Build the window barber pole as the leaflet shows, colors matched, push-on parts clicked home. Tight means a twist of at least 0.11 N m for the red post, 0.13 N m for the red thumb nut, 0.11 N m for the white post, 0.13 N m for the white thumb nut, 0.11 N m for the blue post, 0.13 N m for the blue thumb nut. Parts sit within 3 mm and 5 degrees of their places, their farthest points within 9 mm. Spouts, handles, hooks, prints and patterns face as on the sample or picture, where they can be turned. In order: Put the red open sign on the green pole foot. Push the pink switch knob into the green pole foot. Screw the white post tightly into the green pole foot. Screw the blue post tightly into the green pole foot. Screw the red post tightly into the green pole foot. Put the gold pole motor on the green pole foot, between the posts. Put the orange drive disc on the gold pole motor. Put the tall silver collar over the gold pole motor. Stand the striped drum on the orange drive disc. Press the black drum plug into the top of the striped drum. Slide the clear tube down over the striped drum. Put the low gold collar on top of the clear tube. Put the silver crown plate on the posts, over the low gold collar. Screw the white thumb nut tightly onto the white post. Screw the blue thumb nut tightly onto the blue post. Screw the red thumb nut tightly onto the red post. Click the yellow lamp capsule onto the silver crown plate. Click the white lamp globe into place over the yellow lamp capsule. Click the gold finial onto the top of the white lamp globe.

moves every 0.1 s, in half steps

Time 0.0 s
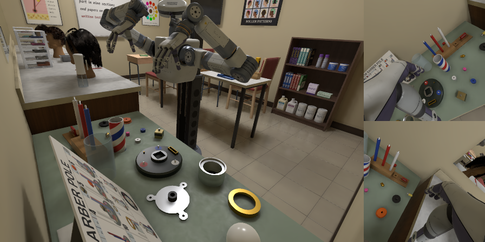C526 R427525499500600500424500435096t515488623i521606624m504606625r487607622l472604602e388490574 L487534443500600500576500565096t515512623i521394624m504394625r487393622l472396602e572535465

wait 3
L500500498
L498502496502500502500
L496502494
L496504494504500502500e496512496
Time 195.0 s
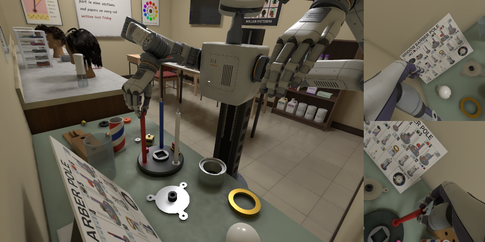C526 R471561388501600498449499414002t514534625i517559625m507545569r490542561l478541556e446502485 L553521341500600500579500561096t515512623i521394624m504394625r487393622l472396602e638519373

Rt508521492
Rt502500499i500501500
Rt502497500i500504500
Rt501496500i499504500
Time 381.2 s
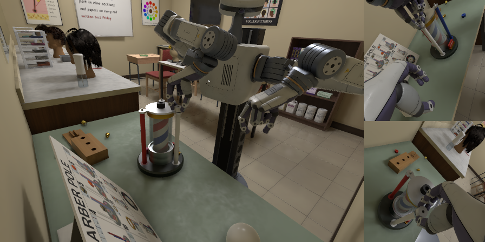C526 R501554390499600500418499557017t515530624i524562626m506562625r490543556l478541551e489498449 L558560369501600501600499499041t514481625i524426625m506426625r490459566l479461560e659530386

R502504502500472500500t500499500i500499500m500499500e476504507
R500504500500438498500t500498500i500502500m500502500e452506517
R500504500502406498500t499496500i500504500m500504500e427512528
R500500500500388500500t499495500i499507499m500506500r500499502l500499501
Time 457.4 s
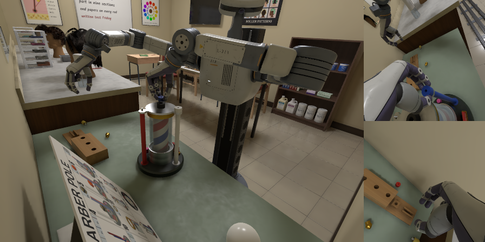C526 R396561443500600500435500424034t515522624i524571625m506571625r490540566l479539560e435513542 L485554414500600500586500448016t513470624i524439625m506438625r490457556l478458551e579517368

hold
L500500500500512500500
L500500500500524500500
L500500500500532500500
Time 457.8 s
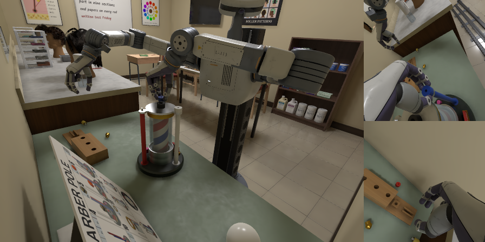C526 R396561443500600500435500424034t515522624i524571625m506571625r490540566l479539560e435513542 L485554414500600500580500440016t514470624i524438625m505439625r490457556l478458551e578518368

L500500500500534500500e482512504
L500500500500534500500
L500500500500532498500
L502500502500522498500
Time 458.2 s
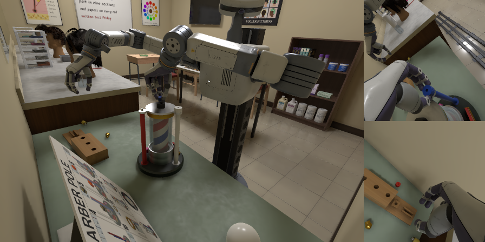C526 R396561443500600500435500424034t515522624i524571625m506571625r490540566l479539560e435513542 L484554414500600500565500424016t511469624i524437625m505440624r490457556l478458551e574521369

L504500502500512500500t502482494i498513496m501507497
L504500502500504500500
hold
hold
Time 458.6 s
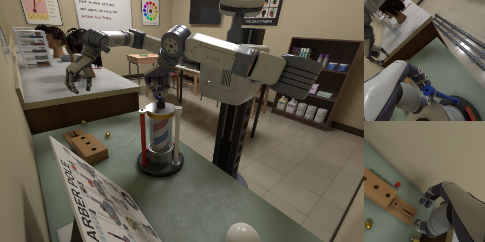C526 R396561443500600500435500424034t515522624i524571625m506571625r490540566l479539560e435513542 L484554413500600500563500422016t513469624i524437626m506440624r490457556l478458551e573522369

L506500504500514498500
L506500504500526498500
L506500504500534498500
L506500504500534500500t501481494i498515495m500505498
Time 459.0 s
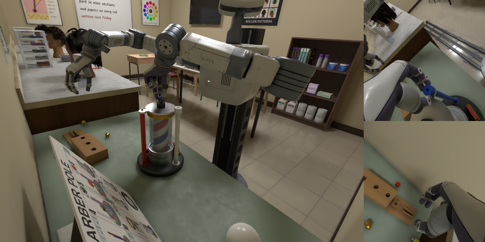C526 R396561443500600500435500424034t515522624i524571625m506571625r490540566l479539560e435513542 L484554413500600500549500413015t513469624i524437626m506442624r490457556l478458551e570523370

L508500504500534500500
L508500504500532498500t504481494i497517494m500505498e478504509
L508500504500522498500e482500507
Le492494504
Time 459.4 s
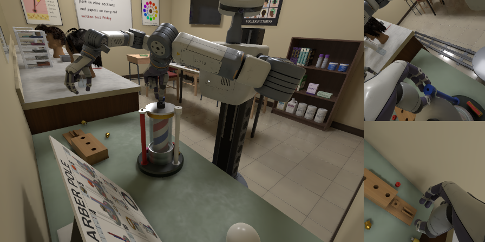C526 R396561443500600500435500424034t515522624i524571625m506571625r490540566l479539560e435513542 L483554413500600500534501406013t513468624i524437626m506443624r490457556l478458551e565525371

hold
hold
Lt504481494i497518494
L510500504500508498500
L510500504498518498500
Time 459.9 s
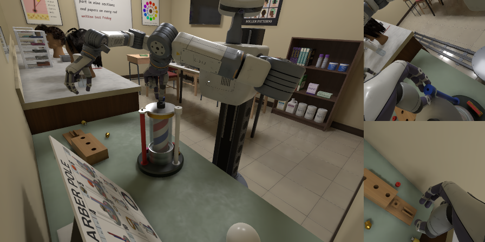C526 R396561443500600500435500424034t515522624i524571625m506571625r490540566l479539560e435513542 L483554413500600501531501405013t513468624i525437626m506443624r490457556l478458551e565524372

L510500504498528498500
L510500502500530498500
L510500502500530498500t503480493m500502499
L510500502500530498500
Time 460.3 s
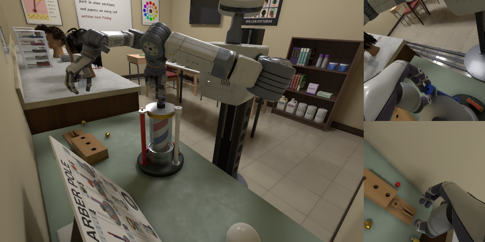C526 R396561443500600500435500424034t515522624i524571625m506571625r490540566l479539560e435513542 L483554414500600500513500401013t516469624i525436626m506444624r490457556l478458551e560525374

L510500502500526498500
Lm501500500
hold
hold
L504498500500500500500t499480493
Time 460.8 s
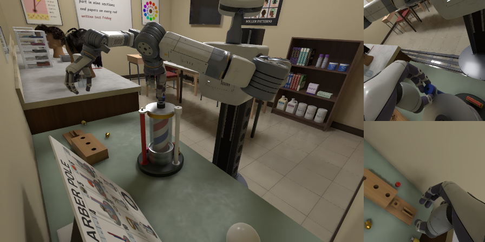C526 R396561443500600500435500424034t515522624i524571625m506571625r490540566l479539560e435513542 L483554414500600501503501400013t517469624i524436626m506445624r490457556l478458551e557526376

hold
hold
Lt498480493i496520493
L500500500500500500500
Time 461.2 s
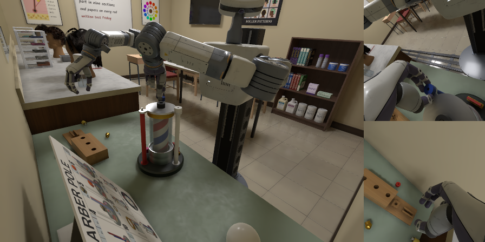C526 R396561443500600500435500424034t515522624i524571625m506571625r490540566l479539560e435513542 L483554414499600501503501400014t517469624i523436626m506444624r490457556l478458551e557526376

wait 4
Lt498490497i499510497m500500501
Lt500499500i500500501m500500501
Lt500502500i500498500m500498500
Lt500504500i499496500m500496500
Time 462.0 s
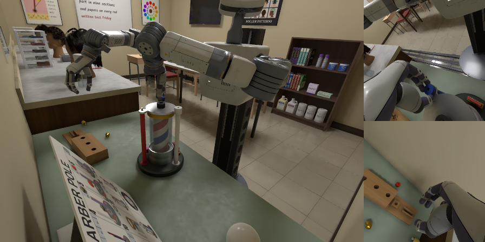C526 R396561443500600500435500424034t515522624i524571625m506571625r490540566l479539560e435513542 L483554414499600501503501400017t517470624i523434627m506443625r490457556l478458551e557526376

Lt499509500i499492499m500487500r500501502l500501501
Lt499509500i500494499m500486500r500503503l501503503
Lt499504500i501497499m500491500r500502506l500501504
Lt499500500i501501499r500501504l500501503
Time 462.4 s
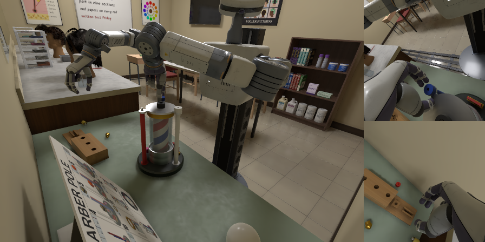C526 R396561443500600500435500424034t515522624i524571625m506571625r490540566l479539560e435513542 L483554414499600501503501400035t516479624i523428626m506429625r490460560l478460554e557526376

Lr500500503l500499504
Lr500500502l501501504
Lr500500502l501501504
Lr500500502
Lr500500502
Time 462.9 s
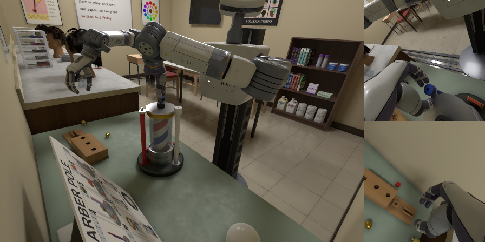C526 R396561443500600500435500424034t515522624i524571625m506571625r490540566l479539560e435513542 L483554414499600501503501400034t515477624i523429625m506429625r490460564l479461559e557526376

R500502498t500498500i500502500m500502500 L502496500r500500502
R496512486500496500500 L506478500498502498500r500500502
R493526470500490500500 L516460494498500498500
R487544448500484500500 L539456473496490502500
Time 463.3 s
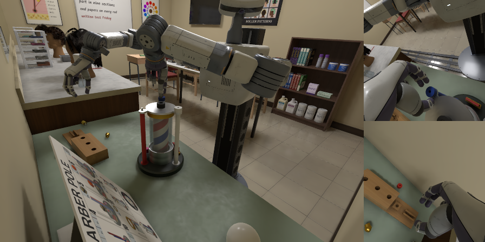C526 R395564439500600500438500421037t515521624i524573625m506573625r490540566l479539560e435513539 L485549413500600500503500400034t515477624i523429625m506429625r490460566l479461559e558524376

R482558429500480500500 L566464446496480506500e587484458
R482566419500478500500 L582472426494474508500e613490453
R482566417500478502500 L588478422494472508500e619494459
R480568419500478502500 L588480424494470508500e623502467
